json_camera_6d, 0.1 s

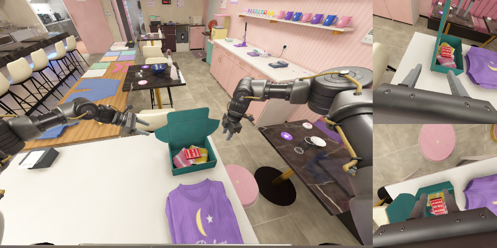R 225 62 697, -5 71 70, 18 69 -70, 40. L -216 26 684, 75 34 57, 22 69 -69, 64. Base. Head 0 45. Camera 758, 0 -71 -71
{"right": {"position": [0.225, 0.062, 0.697], "rotation": [0.982, -0.089, 0.165, 0.180, 0.694, -0.697], "gripper": 0.040}, "left": {"position": [-0.216, 0.026, 0.684], "rotation": [0.631, -0.639, -0.440, 0.215, 0.689, -0.692], "gripper": 0.064}, "base": [0.000, 0.000, 0.000], "head": [0.001, 0.785]}

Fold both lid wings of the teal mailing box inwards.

{"right": {"position": [0.225, 0.062, 0.696], "rotation": [0.982, -0.089, 0.165, 0.180, 0.694, -0.697], "gripper": 0.040}, "left": {"position": [-0.203, 0.032, 0.693], "rotation": [0.632, -0.635, -0.443, 0.215, 0.694, -0.687], "gripper": 0.061}, "base": [0.000, 0.000, 0.000], "head": [0.002, 0.785]}
